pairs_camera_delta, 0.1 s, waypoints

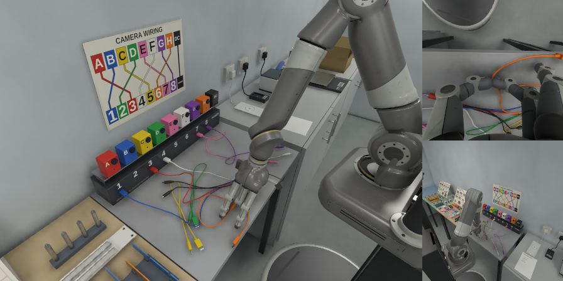R 118 216 874, -15 83 54, -58 37 -73, 0, tips 0 -12 159, 30 95 176, 0 7 161, -30 95 176. Base. Camera 1558, 1 -80 -60

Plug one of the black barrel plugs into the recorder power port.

position x=+0 y=+0 z=-1 grip=+39 thumb thumb_x=+0 thumb_y=-22 thumb_z=+0 index index_x=+0 index_y=+25 index_z=-15 middle middle_x=+0 middle_y=+25 middle_z=-1 ring ring_x=+0 ring_y=+26 ring_z=-16 | base forward=+0 left=+0 turn_left=+0.1
